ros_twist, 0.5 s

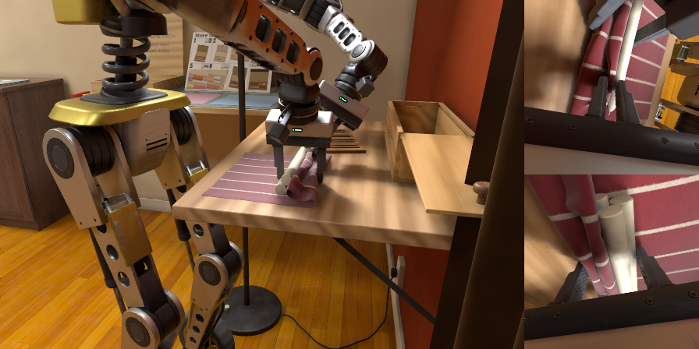R 358 49 18, -8 25 -97, -96 -29 0, 64. L 346 134 49, -32 -52 -79, -83 -25 50, 13. Base. Camera 645 -569 271, -48 80 -35, 86 51 -1

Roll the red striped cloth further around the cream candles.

right_twist: {linear: {x: 0.000, y: 0.000, z: 0.000}, angular: {x: 0.00, y: 0.00, z: 0.00}}
right_gripper: {position: 0.064}
left_twist: {linear: {x: 0.012, y: 0.004, z: 0.021}, angular: {x: 0.00, y: 0.00, z: 0.00}}
left_gripper: {position: 0.000}
cmd_vel: {linear: {x: 0.000, y: 0.000}, angular: {z: 0.000}}
